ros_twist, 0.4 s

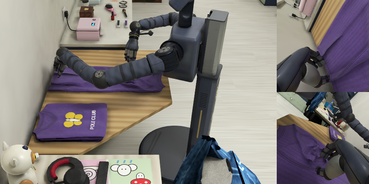R 366 -86 818, -1 27 -96, -28 92 26, 30, tips 15 24 124, 21 70 125, 4 69 126, -12 69 122, -27 72 109. L 723 187 796, 35 14 -93, -35 94 1, 30, tips 15 -24 124, 21 -69 125, 4 -69 125, -12 -70 121, -27 -72 110. Base. Camera -302 1616 1859, 28 -77 -57, -93 -36 2

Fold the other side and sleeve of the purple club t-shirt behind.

right_twist: {linear: {x: 0.001, y: 0.000, z: 0.001}, angular: {x: 0.00, y: 0.00, z: 0.00}}
right_gripper: {position: 0.030}
right_thumb: {thumb_x: 0.000, thumb_y: 0.000, thumb_z: 0.000}
right_index: {index_x: 0.000, index_y: 0.000, index_z: 0.000}
right_middle: {middle_x: 0.000, middle_y: 0.000, middle_z: 0.000}
right_ring: {ring_x: 0.000, ring_y: 0.000, ring_z: 0.000}
right_little: {little_x: 0.000, little_y: 0.000, little_z: 0.000}
left_twist: {linear: {x: 0.000, y: 0.009, z: 0.000}, angular: {x: -0.05, y: -0.02, z: -0.03}}
left_gripper: {position: 0.031}
left_thumb: {thumb_x: 0.000, thumb_y: 0.000, thumb_z: 0.000}
left_index: {index_x: 0.000, index_y: 0.000, index_z: 0.000}
left_middle: {middle_x: 0.000, middle_y: 0.000, middle_z: 0.000}
left_ring: {ring_x: 0.000, ring_y: 0.000, ring_z: 0.000}
left_little: {little_x: 0.000, little_y: 0.000, little_z: 0.000}
cmd_vel: {linear: {x: 0.000, y: 0.000}, angular: {z: 0.000}}
